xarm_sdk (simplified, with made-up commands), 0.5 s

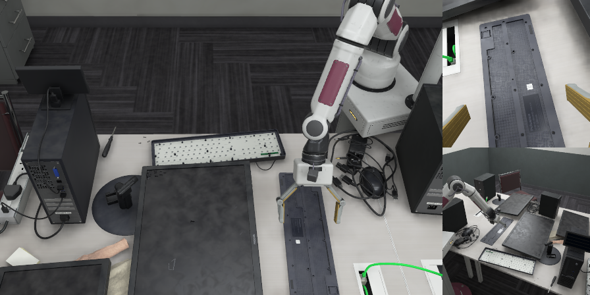R 460 457 61, 16 51 -85, 95 -30 0, 144. Camera 917 1057 1119, -21 -65 -73, -96 29 2
arm.set_servo_cartesian([459.6, 457.4, 60.8, -180.0, -32.0, 72.7])
arm.set_gripper_position(849)

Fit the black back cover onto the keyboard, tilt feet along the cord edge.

arm.set_servo_cartesian([458.7, 456.5, 38.2, -180.0, -32.0, 72.7])
